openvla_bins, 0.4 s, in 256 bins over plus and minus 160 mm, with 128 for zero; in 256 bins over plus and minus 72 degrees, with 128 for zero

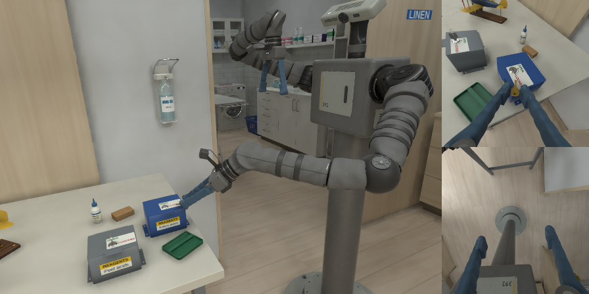R 204 -223 1077, 5 95 30, -44 -25 86, 124. L -109 173 876, -76 58 29, 12 -31 94, 18. Camera 521, -5 -95 -30

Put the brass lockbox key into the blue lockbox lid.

128 128 128 128 128 128 255 128 130 129 128 128 128 69
